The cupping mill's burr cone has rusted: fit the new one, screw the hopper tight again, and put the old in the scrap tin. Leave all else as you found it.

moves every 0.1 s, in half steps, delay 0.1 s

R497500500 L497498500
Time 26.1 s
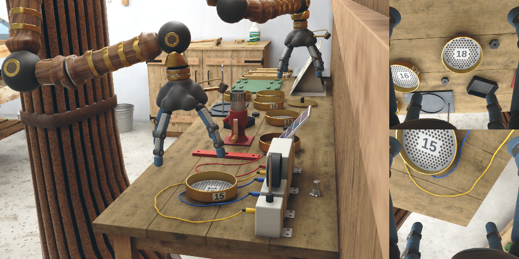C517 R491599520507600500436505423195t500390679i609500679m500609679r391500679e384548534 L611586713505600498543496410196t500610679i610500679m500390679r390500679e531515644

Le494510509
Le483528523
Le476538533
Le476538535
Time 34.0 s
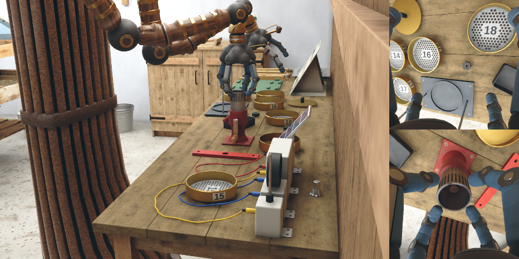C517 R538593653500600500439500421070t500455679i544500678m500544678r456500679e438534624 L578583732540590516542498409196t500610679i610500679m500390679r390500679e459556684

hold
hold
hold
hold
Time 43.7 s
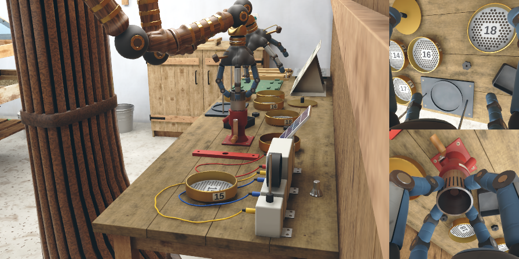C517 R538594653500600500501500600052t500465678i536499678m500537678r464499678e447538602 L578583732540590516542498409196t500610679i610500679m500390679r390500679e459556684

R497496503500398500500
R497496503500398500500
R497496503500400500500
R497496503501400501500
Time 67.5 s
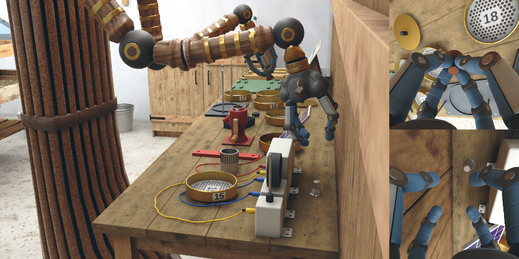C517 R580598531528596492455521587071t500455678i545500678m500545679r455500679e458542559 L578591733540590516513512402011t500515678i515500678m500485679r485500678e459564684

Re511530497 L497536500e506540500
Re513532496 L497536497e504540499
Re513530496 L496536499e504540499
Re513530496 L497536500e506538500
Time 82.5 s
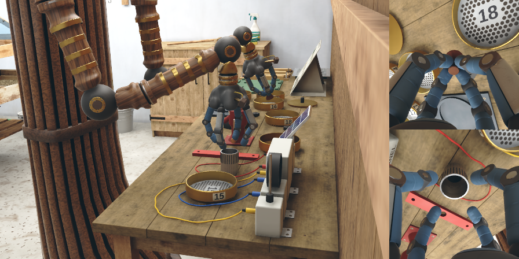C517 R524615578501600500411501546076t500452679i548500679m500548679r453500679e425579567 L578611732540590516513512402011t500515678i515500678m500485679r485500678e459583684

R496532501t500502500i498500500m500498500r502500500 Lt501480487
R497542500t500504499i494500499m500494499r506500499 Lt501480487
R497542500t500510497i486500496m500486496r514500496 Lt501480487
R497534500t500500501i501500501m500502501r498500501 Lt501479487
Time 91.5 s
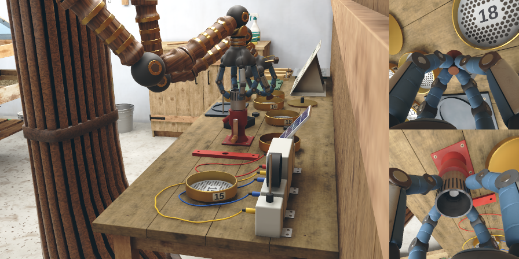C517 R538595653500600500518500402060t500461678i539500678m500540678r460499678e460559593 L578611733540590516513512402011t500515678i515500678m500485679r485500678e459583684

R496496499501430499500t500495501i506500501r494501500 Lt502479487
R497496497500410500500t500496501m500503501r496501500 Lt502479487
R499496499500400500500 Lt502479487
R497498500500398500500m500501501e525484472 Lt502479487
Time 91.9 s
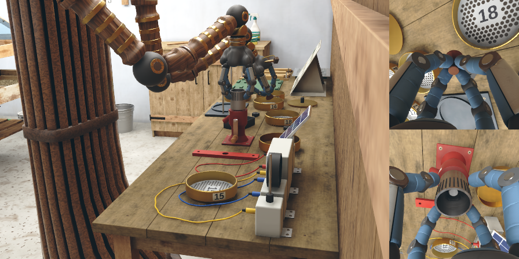C517 R538594653501600500574500433070t500456679i544500678m500545679r455500678e463558589 L578611732540590516513512402011t500515678i515500678m500485679r485500678e459583684

R497498500500396500500 Lt502479487
R497498497500396500500i501500500 Lt502479487
R497498497500396500500 Lt502479487
R497498500500396500500 Lt502479487
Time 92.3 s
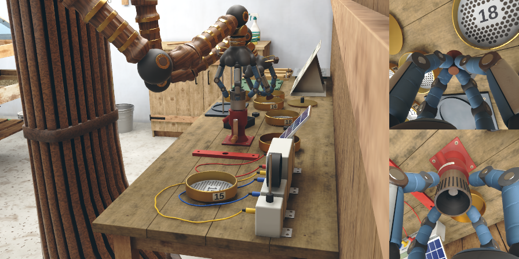C517 R538594653501600500600499497070t500455679i545500678m500545679r455500678e466556584 L578611733540590516513512402011t500515678i515500678m500485679r485500678e459583684

R497498500500396500500r500500501 Lt502479487
R497498500500396500500e528474472 Lt502479487
R496498499499396501500 Lt502479487
R497498497499396501500 Lt502479487
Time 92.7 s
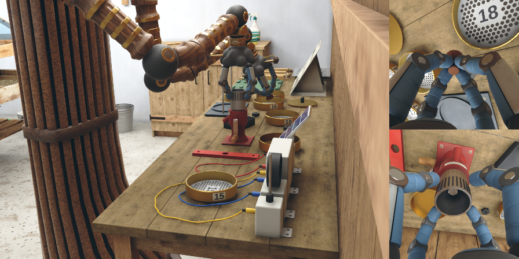C517 R538594654501600500563500578070t500455679i545500678m500545679r455500679e473550576 L578611733540590516513512402011t500515678i515500678m500485679r485500678e459583684

R499498499500396500500 Lt502479487
R497498500501396501500 Lt502479487
R496496499500396500500 Lt502479487m502529481
R497498500500398500500e528466474 Lt502479487
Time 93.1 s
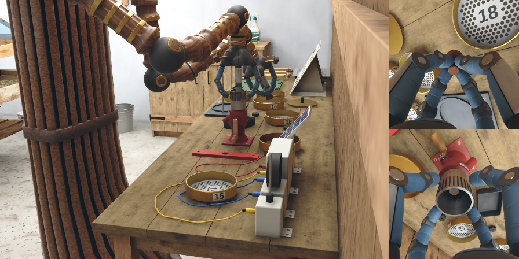C517 R538595653500600500497500600070t500455679i545500678m500545679r455500679e477546572 L578611733540590516513512402011t500515678i515500678m500485679r485500678e459583684

R499498499500400500500 Lt502479487
R499496499500400500500 Lt502479487
R496496499500402500500 Lt502479487
R496498499500402500500 Lt502479487
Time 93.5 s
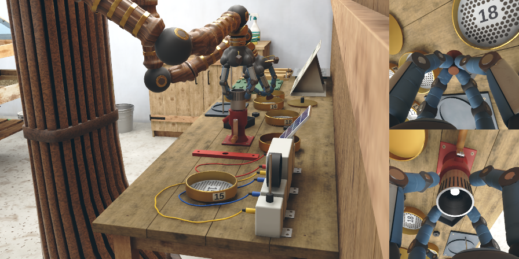C517 R538594653501600500421501561070t500455679i545500678m500545679r455500679e483537565 L578611732540590516513512402011t500515678i515500678m500485679r485500678e459584684

R497498500500400500500 Lt502479487
R499496499500400500500 Lt502479487
R499498499501402501500 Lt502479487
R496498499501414501500e518466490 Lt502479487
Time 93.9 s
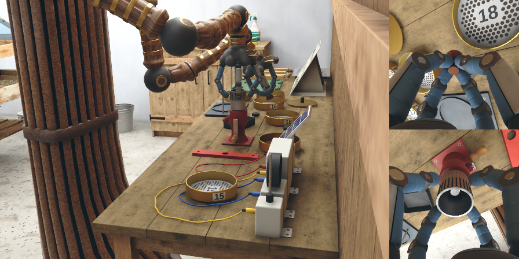C517 R538594653500600500401500488070t500455679i545500678m500545679r455500679e487530562 L578611733540590516513512402011t500515678i515500678m500485679r485500678e459584684

R496498499500452500500 Lt502479487
Lt502479487
Lt502479487
Lt502479487
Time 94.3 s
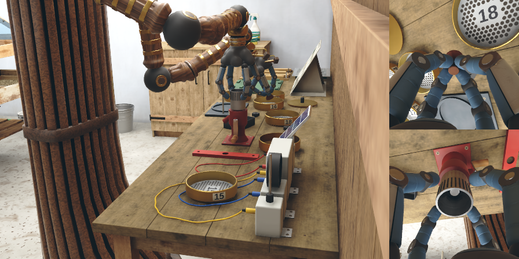C517 R538594653500600500406500467070t500455679i545500678m500545679r455500679e489528561 L578611733540590516513512402011t500515678i515500678m500485679r485500678e459583684

Rt500504500i497500501m500496500r505500500 Lt502479487
R497498500500502500500t500509500i491500501m500490500r510500500 Lt502479487
R497498500500504500500t500511500i489500500m500489500r511500500 Lt502479487
R497498500500506500500t500505499i493500498m500493498r508500498 Lt502479487
R499498499501508499500t500510496i485500493m500484493r516500493 Lt502479487
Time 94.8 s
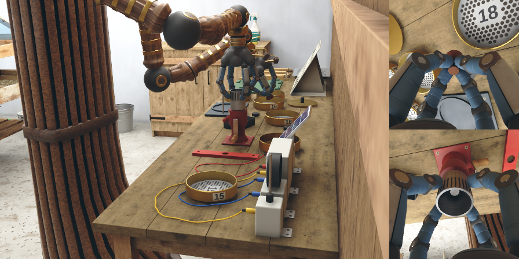C517 R538594653500600500405500469055t500464679i538500679m500538680r463500680e489528561 L578611732540590516513512402011t500515678i515500678m500485679r485500678e459583684

R499498499501516499500t500517491i475500487m500473486r526500486 Lt502479487
R499496499500530500500t500519490i472500486m500471485r528500485 Lt502479487
R499496499500554500500m500471485r528500485 Lt502479487
R497496500500576500500 Lt502479487
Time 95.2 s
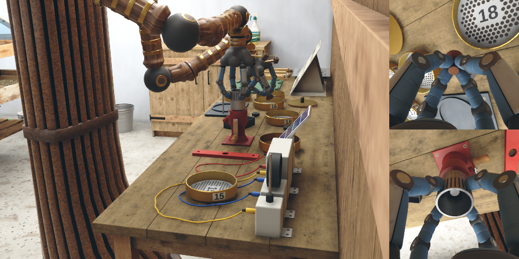C517 R538595653500600500402500482052t500465678i536500678m500537678r465501678e488529562 L578611733540590516513512402011t500515678i515500678m500485679r485500678e459583684

R497494500500590500500r528499486 Lt502479487
R497494500499598499500 Lt502479487
R497494500499602499500 Lt502479487
R497494500501602499500e483526517 Lt502479487
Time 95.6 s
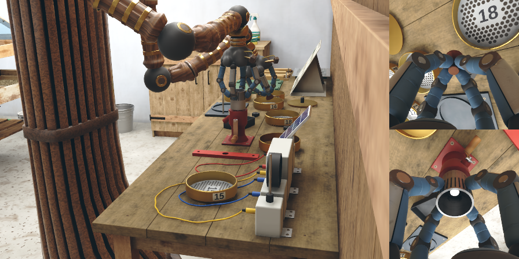C517 R538595653500600500412500547052t500465677i536500678m501536678r465501678e484536565 L578611732540590516513512402011t500515678i515500678m500485679r485500678e459583684

R497494500501600499500 Lt502479487
R497494500500600500500i472501486m498471485 Lt502479487
R497494500500602500500 Lt502479487
R497494500500602500500 Lt502479487
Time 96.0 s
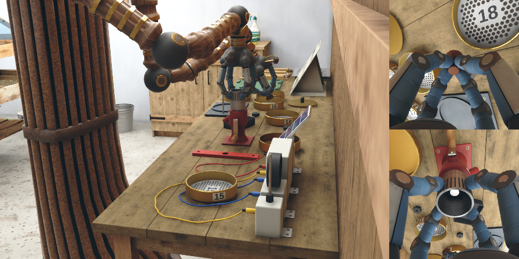C517 R538595653500600500471500596052t500465678i536500678m501536678r465501678e479543569 L578611732540590516513512402011t500515678i515500678m500485679r485500678e459583684

R499494501500602500500 Lt502479487
R499494501500602497500 Lt502479487
R499494501500602497500e485518524 Lt502479487
R499494501500600500500t500519491i473502487m498472486r527499486 Lt502479487
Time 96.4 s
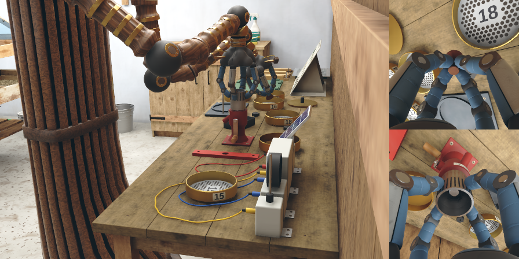C517 R538595653500600500557500582052t500465678i536500678m500536678r465500678e472551576 L578611732540590516513512402011t500515678i515500678m500485679r485500678e459584684

R499494501500600500500 Lt502479487
R499494501501602499500 Lt502479487
R499494501500602497500 Lt502479487r527499482
R499494501500602497500 Lt502479487
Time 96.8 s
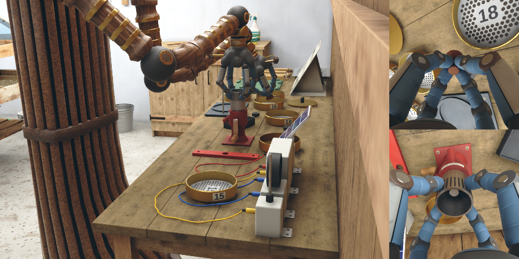C517 R538595653500600500596500527052t500465678i536500678m500536678r465499678e469554580 L578611733540590516513512402011t500515678i515500678m500485679r485500678e459584684

R500494500501602499500 Lt502479487
R500494500501600499500e489506525 Lt502479487r527500482
R499494501499600499500 Lt502479487
R500494500499602499500 Lt502479487
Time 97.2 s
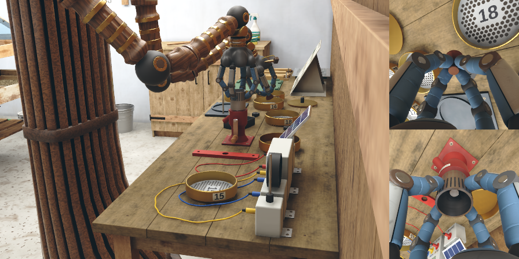C517 R538595653500600500582500442052t500464678i536500678m499536678r465499678e463558588 L578611733540590516513512402011t500515678i515500678m500485679r485500678e459583684

R500494500500602497500 Lt502479487
R500494500500588497500m500472486r529501486 Lt502479487
R500494500500548497500 Lt502479487
R500494500501514499500 Lt502479487
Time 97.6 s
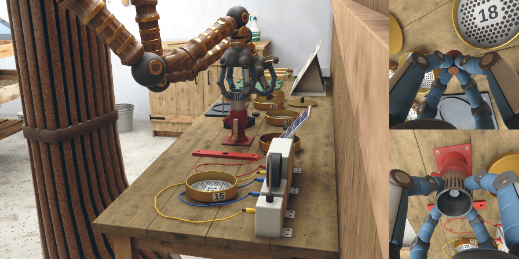C517 R538595653500600500530500404052t500465678i535500678m499536678r464499678e460559592 L578611733540590516513512402011t500515678i515500678m500485679r485500678e459583684

Lt502479487
R500494500499498499500 Lt502479487
Lt502479487
Rt500513495i483500493m501481492r519501492 Lt502479487
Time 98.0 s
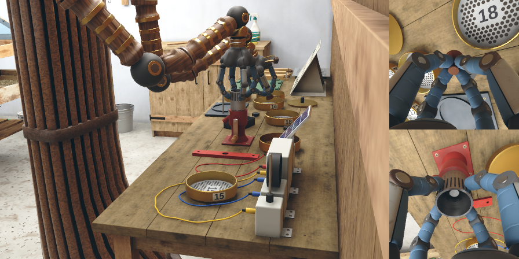C517 R538595653500600500523500403052t500465678i535500678m499536678r464499678e460559593 L578611732540590516513512402011t500515678i515500678m500485679r485500678e459583684

R500494500501502499500t500503499i496500499m500495499r505500499 Lt502479487
Rt500499500i501500500m500501500r499500500 Lt502479487
R499496499499498499500t500499500i501500500m500501500 Lt502479487
R497496500499492499500t500499499i502500499m500502499r499500499 Lt502479487
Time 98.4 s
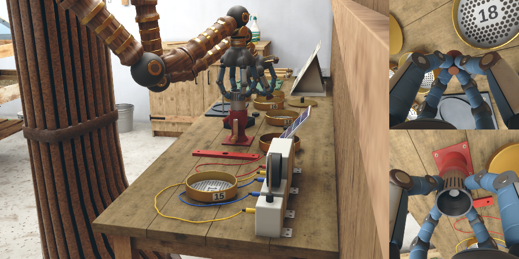C517 R538595653500600500521500402054t500463678i537500678m499537679r463499679e460560593 L578611732540590516513512402011t500515678i515500678m500485679r485500678e459583684

R497496500501484499500t500498499i502500499m500502499r499500499 Lt502479487
R497498500501468499500t500494500i506500500m501507500r493501500 Lt502479487
R497498500500440500500t500494501i506500501r492501500e518490482 Lt502479487
R499498499500416500500i505500501m501505501r494501500 Lt502479487
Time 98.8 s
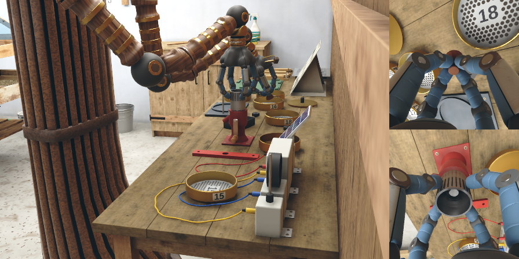C517 R538595653501600500535500406061t500460678i539500678m499540678r460499678e460559592 L578611733540590516513512402011t500515678i515500678m500485679r485500678e459583684

R497498497500404500500i503500501 Lt502479487
R496498499500400500500t500499500r500501500 Lt502479487
R497498500500400500500r501500500 Lt502479487
R497498500500398500500i501500500 Lt502479487
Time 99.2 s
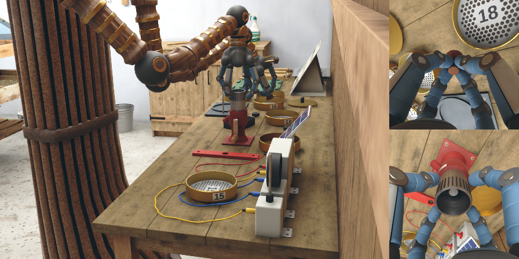C517 R538595653501600500588499452069t500456679i544500679m500545679r454500678e464557586 L578611732540590516513512402011t500515678i515500678m500485679r485500678e459584684

R497498500500398500500e527480470 Lt502479487
R497498500500398500500 Lt502479487
R497498497500398500500 Lt502479487
R497496497500400500500 Lt502479487
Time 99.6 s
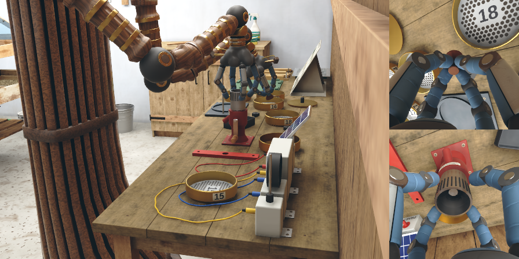C517 R538595654501600500592499539070t500455679i545500679m500545679r455500678e470553578 L578611732540590516513512402011t500515678i515500678m500485679r485500678e459584684

R497498500500400500500 Lt502479487i469502479
R497498500500398500500 Lt502479487
R496498499499398501500e528468474 Lt502479487
R497496500500398500500 Lt502479487
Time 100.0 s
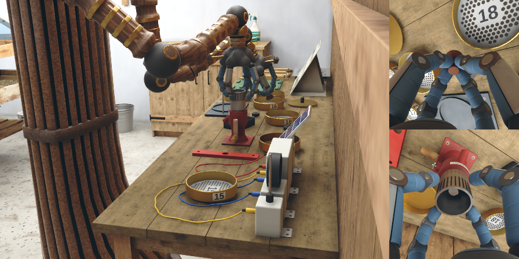C517 R538595653501600500546500589070t500455679i545500679m500545679r455500678e474550574 L578611733540590516513512402011t500515678i515500678m500485679r485500678e459584684

R499496499500398500500 Lt502479487
R497498500500398500500 Lt502479487
R497498497500400500500 Lt502479487
R497498500500400500500 Lt502479487
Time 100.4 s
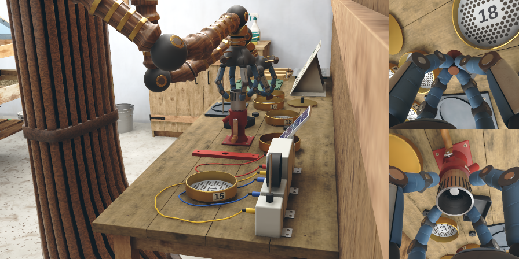C517 R538595653501600500460501591070t500455679i545500679m500545679r455500678e480541567 L578611732540590516513512402011t500515678i515500678m500485679r485500678e459583684

R497498500500398500500e527462482 Lt502479487
R496498499500398500500 Lt502479487
R497496497500402500500 Lt502479487
R499496499500404500500 Lt502479487
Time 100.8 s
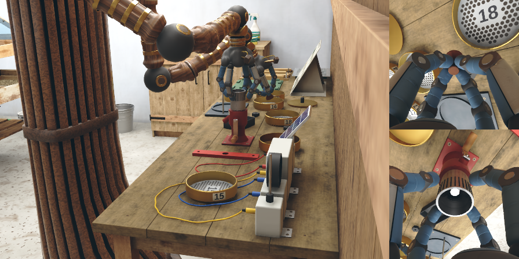C517 R538595653501600500410501544070t500455679i545500679m500545679r455500678e484535564 L578611733540590516513512402011t500515678i515500678m500485679r485500678e459583684

R497498500500404500500 Lt502479487
R497498500500410500500 Lt502479487
R496496499500444500500 Lt502479487
Lt502479487
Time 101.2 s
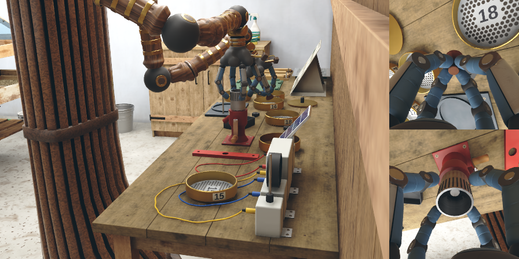C517 R538595653501600500405501468070t500455679i545500679m500545679r455500678e489528561 L578611733540590516513512402011t500515678i515500678m500485679r485500678e459583684

Lt502479487
Lt502479487
R499500499t500502500i497500500m500498500r502500500 Lt502479487
R499500499500502500500t500508500i492500500m500492500r507500500 Lt502479487
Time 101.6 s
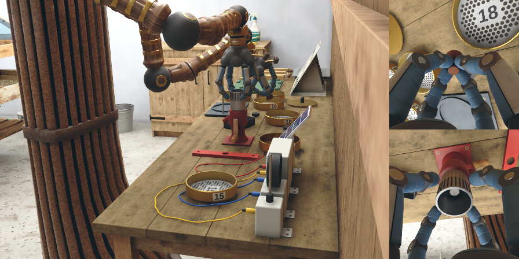C517 R538595653501600500406501466069t500455679i545500679m500544679r455500678e489528561 L578611732540590516513512402011t500515678i515500678m500485679r485500678e459583684

R497498500500504500500t500511500i488500500m500489500r511500500 Lt502479487
R497496500500506500500t500502499i496500499m500496499r503500499 Lt502479487
R497498500500508500500t500507497i487500495m500487495r512500496 Lt502479487
R497498500500514500500t500514493i478500489m500477489r522500490 Lt502479487
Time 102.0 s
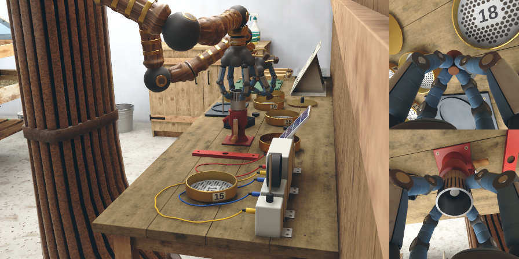C517 R538595653500600500405500470056t500463678i537500678m500538678r462500678e488528561 L578611732540590516513512402011t500515678i515500678m500485679r485500678e459583684

R497496500500524500500t500519491i471500485m500470485r528500486 Lt502479487
R497496500500548500500i472501486r527500487e494510506 Lt502479487
R499496499501572499500t500517492m499472486 Lt502479487
R497496500501588499500 Lt502479487
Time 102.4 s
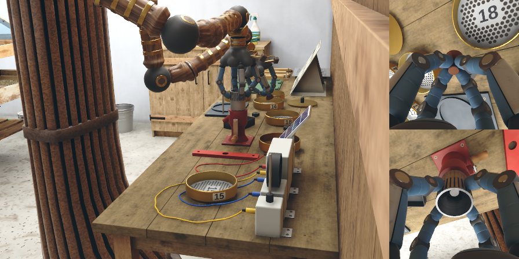C517 R538595653500600500400500498052t500465677i536499678m501536678r464500677e487530562 L578611733540590516513512402011t500515678i515500678m500485679r485500678e459583684

R497496500500598500500 Lt502479487
R497496500500600500500 Lt502479487
R497496500500602500500 Lt502479487
R497496500500602500500e485524521 Lt502479487m501529481
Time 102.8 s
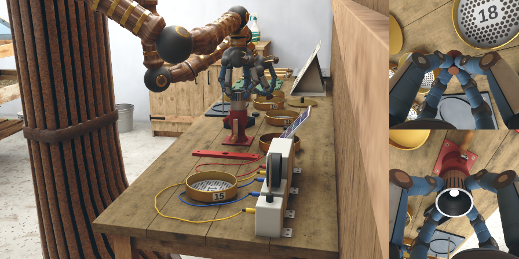C517 R538595653500600500425500567052t500465677i536499678m501536678r464500677e483538565 L578611732540590516513512402011t500515678i515500678m500485679r485500678e459583684

R497496500500602500500 Lt502479487
R499496501500602500500 Lt502479487
R499496501499600499500 Lt502479487
R499496501499600499500i472503486m498472486r525499487 Lt502479487m502529481
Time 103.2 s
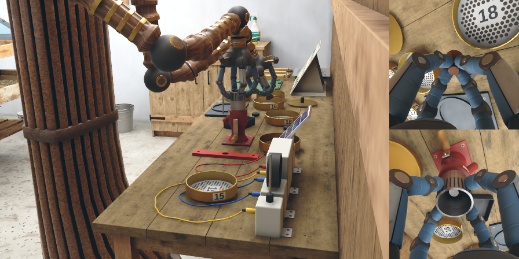C517 R538595653500600500505500600052t500465677i536499678m501536678r465500677e477546571 L578611732540590516513512402011t500515678i515500678m500485679r485500678e459584684

R499496501501602499500 Lt502479487
R497496500501602499500 Lt502479487
R500496500501602499500e485516524 Lt502479487
R500496500500602500500 Lt502479487
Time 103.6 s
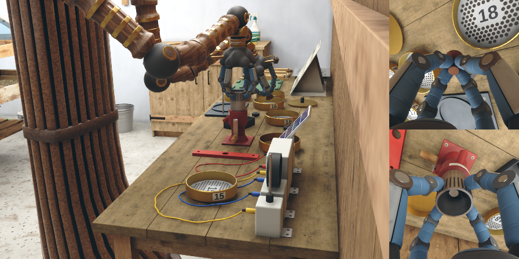C517 R538595653500600500575500566052t500464677i536499678m501536678r465499677e472551577 L578611733540590516513512402011t500515678i515500678m500485679r485500678e459583684

R500496500500602500500 Lt502479487
R500496500500602497500 Lt502479487
R499496501500602497500 Lt502479487
R500496500500600500500 Lt502479487
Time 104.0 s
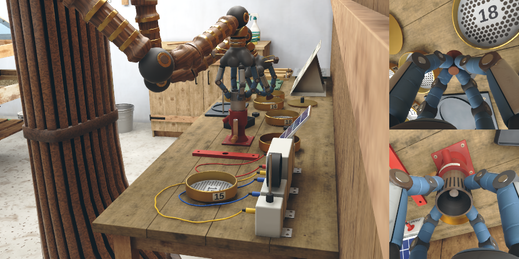C517 R538595653500600500600500503052t500464677i536499678m500536678r464499677e468555581 L578611733540590516513512402011t500515678i515500678m500485679r485500678e459583684

R499496499500600500500 Lt502479487
R499496499500602497500 Lt502479487
R499496499500602497500e487508521 Lt502479487
R499494499499602499500 Lt502479487
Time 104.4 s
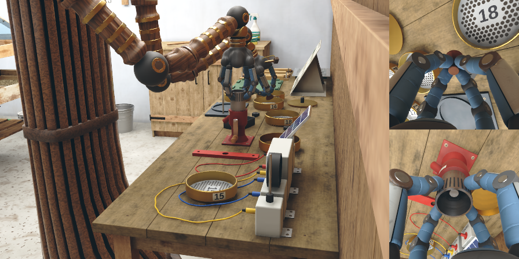C517 R538595653500600500573500431052t500464677i535499678m500536678r464499677e463558588 L578611733540590516513512402011t500515678i515500678m500485679r485500678e459583684

R499496499500594500500 Lt502479487
R499496499501558499500 Lt502479487
Lt502479487
R499494499499502499500 Lt502479487
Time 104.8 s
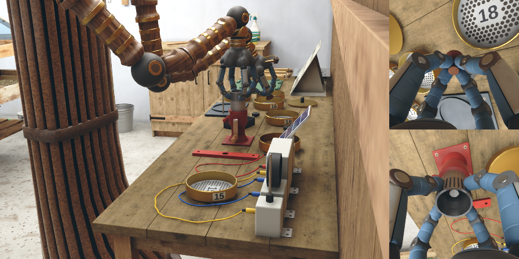C517 R538595653500600501525501403052t500464677i535499677m499536678r464499677e460560592 L578611733540590516513512402011t500515678i515500678m500485679r485500678e459584684

Lt502479487
Lt502479487
Rt500513494i480502491m500479491r521501491 Lt502479487
Rt500505498i493501497m500493497r507500497 Lt502479487
R499496499500502500500t500499500i501500500m500501500r499500500 Lt502479487
Rt500499500i501500500m500501500r499500500 Lt502479487
